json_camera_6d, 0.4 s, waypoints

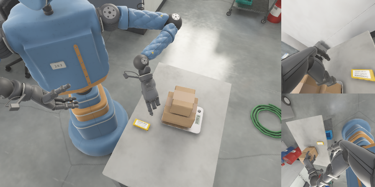R -267 11 708, 94 -25 24, -5 61 79, 96, tips 17 -13 122, 29 102 125, 6 107 125, -18 107 121. L 52 66 891, 23 70 67, -21 -64 74, 39, tips 17 -8 124, 27 -84 125, 6 -44 75, -13 -40 67. Camera 940, 0 -57 -82
{"right": {"position": [-0.267, 0.011, 0.708], "rotation": [0.345, 0.754, -0.558, -0.046, 0.608, 0.793], "gripper": 0.096, "thumb": [0.017, -0.013, 0.122], "index": [0.029, 0.102, 0.125], "middle": [0.006, 0.107, 0.125], "ring": [-0.018, 0.107, 0.121]}, "left": {"position": [0.052, 0.066, 0.891], "rotation": [-0.950, 0.311, 0.000, -0.210, -0.641, 0.738], "gripper": 0.039, "thumb": [0.017, -0.008, 0.124], "index": [0.027, -0.084, 0.125], "middle": [0.006, -0.044, 0.075], "ring": [-0.013, -0.040, 0.067]}}

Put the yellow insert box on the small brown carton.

{"right": {"position": [-0.267, 0.012, 0.708], "rotation": [0.345, 0.755, -0.558, -0.046, 0.608, 0.793], "gripper": 0.096, "thumb": [0.017, -0.013, 0.122], "index": [0.029, 0.106, 0.123], "middle": [0.006, 0.107, 0.125], "ring": [-0.018, 0.106, 0.121]}, "left": {"position": [0.000, 0.137, 0.966], "rotation": [-0.887, 0.117, 0.447, 0.235, -0.719, 0.654], "gripper": 0.040, "thumb": [0.017, -0.008, 0.124], "index": [0.027, -0.084, 0.125], "middle": [0.006, -0.044, 0.075], "ring": [-0.013, -0.040, 0.067]}}
